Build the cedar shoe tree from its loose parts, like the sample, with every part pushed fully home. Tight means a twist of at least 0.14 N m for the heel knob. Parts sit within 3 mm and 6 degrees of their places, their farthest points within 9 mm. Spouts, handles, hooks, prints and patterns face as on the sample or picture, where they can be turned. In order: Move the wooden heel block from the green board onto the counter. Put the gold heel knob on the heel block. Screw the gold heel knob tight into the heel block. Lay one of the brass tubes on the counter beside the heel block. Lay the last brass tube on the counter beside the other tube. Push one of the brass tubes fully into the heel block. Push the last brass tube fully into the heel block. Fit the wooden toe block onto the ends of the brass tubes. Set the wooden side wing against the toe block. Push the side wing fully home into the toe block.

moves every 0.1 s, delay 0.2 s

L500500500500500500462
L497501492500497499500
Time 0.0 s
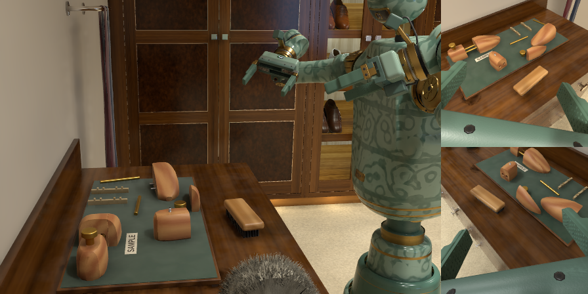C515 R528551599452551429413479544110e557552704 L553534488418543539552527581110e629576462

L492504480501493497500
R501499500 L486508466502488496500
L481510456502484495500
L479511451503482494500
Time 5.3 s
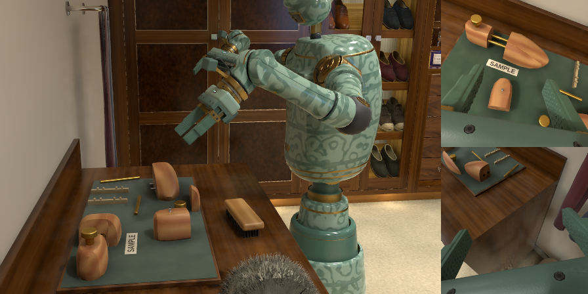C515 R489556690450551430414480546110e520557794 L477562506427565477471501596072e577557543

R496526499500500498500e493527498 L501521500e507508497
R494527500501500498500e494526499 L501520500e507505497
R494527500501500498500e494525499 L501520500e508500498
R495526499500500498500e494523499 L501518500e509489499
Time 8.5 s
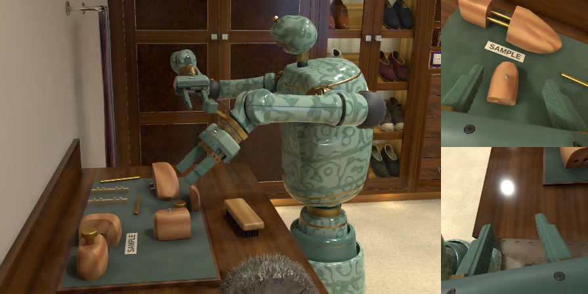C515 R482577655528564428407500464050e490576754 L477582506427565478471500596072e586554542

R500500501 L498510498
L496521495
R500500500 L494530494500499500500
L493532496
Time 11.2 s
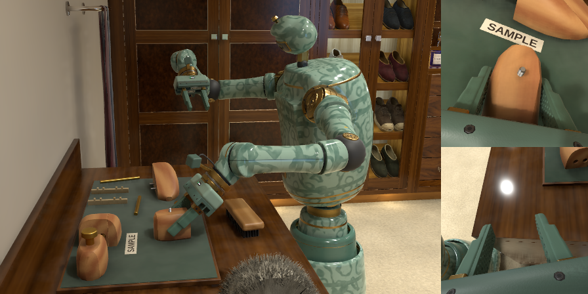C515 R482577655527564429407500464050e490576754 L468611502427564477471500596054e575580542

L501476501
L500462502500503500500
L501453508500507500500
L503458524500512500500
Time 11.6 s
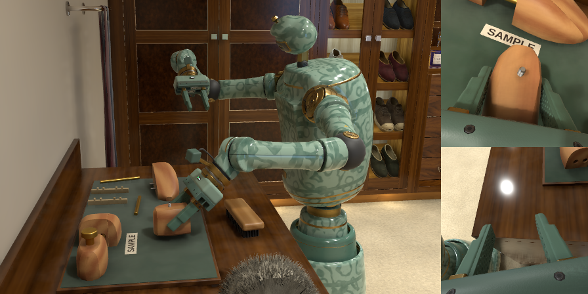C515 R482577655527564429407500464050e490576754 L468607502427564478471500596054e575579542

L506470540500516501500
L508486551500518501500
L509497558500519500500e526452502
L509505559501519500500
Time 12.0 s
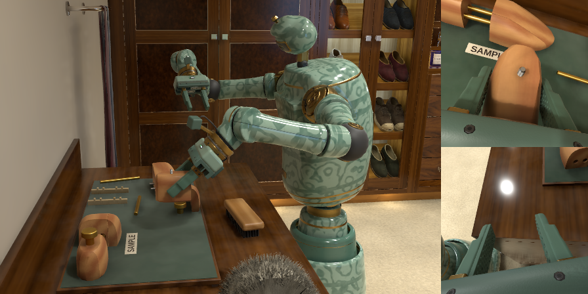C515 R482577655527564429407500464050e490576754 L469591509425564487483500598054e578572541

L510508558502518500500
L510510558501518500500
L510509558501519500500
L510508558501519500500
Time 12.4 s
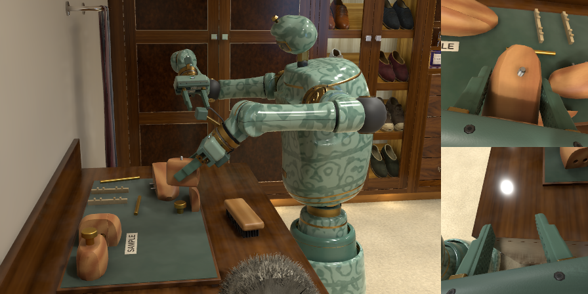C515 R482577655527564429407500464050e490576754 L473591535424564509513501599054e587556542

L510508558501519500500
L511508558501519500500
L511508558501519500500
L511508559500519500500
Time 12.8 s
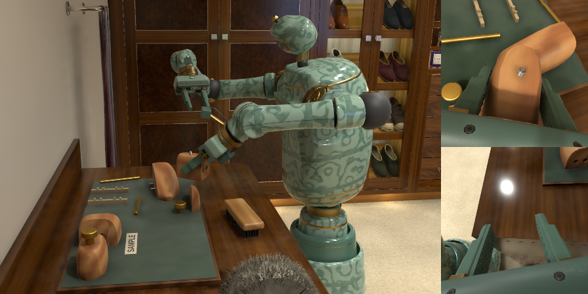C515 R482577655527564429407500464050e490576754 L477594556428564527535501594054e589554542

L511508557500519500500
L511508558501519500500
L511507557501518500500
L511507556501518500500
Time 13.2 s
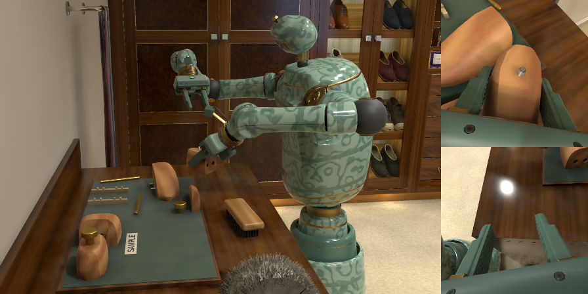C515 R482577655527564429407500464050e490576754 L483598584440565547562501578054e586559541

L512508555501518500500
L512509555500519500500
L512511554500518500500
L510515547500516500500
